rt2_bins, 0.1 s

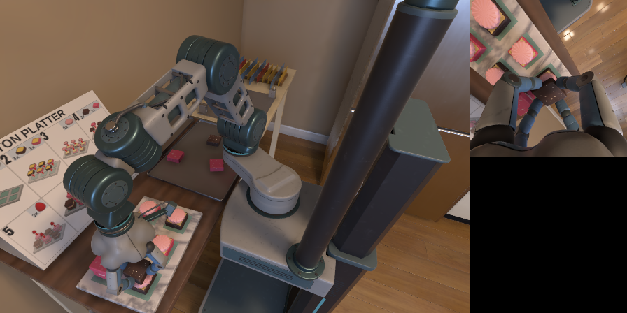R 284 329 99, 0 0 -100, -18 98 0, 43, tips 0 -30 156, 32 0 157, 0 32 157, -30 0 156. Base. Camera 19 500 645, 24 -72 -66, -93 -36 5

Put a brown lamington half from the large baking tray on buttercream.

0 129 128 126 126 126 132 210 128 128 128 128 128 128 128 128 128 128 128 128 128 128 128
